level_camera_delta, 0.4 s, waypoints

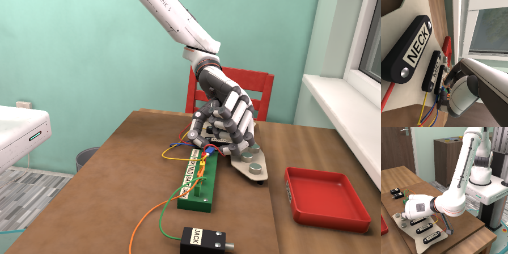R 60 301 572, -38 62 -69, 86 -5 -51, 9, tips 25 45 155, 25 90 157, 9 62 106, -14 57 94, -30 56 84. Base. Camera 1106, 2 40 92, 100 -6 0

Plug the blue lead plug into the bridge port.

R498500501500500500492t500504500i501491500m500500500r500501499l500500500 B500500500
